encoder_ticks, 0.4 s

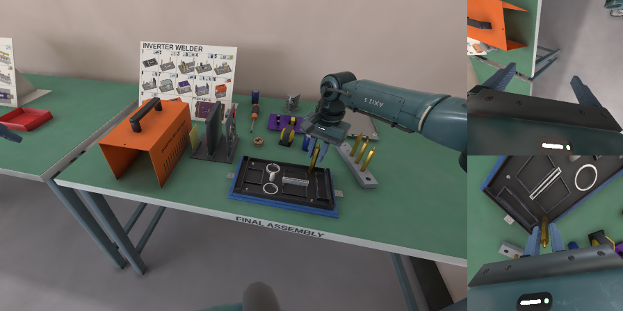R joints 90 19 -102 49 -82 82 -116, 617 -180 884, -1 0 -100, 56 83 0, 20. L joints 128 106 -92 134 -85 99 -72, 308 407 1067, 42 -2 -91, -89 17 -42, 110. Torso joints 361. Base. Head 6 41. Camera 113 9 1298, 75 8 -65, 10 -99 0
3076,2262,891,2606,1118,2977,723,20,3499,3254,1001,3570,1084,3177,1234,110,361,0,0,2048,2114,2510

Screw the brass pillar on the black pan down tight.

3072,2263,901,2606,1107,2981,457,20,3499,3254,1001,3570,1084,3177,1234,110,361,0,0,2048,2114,2510
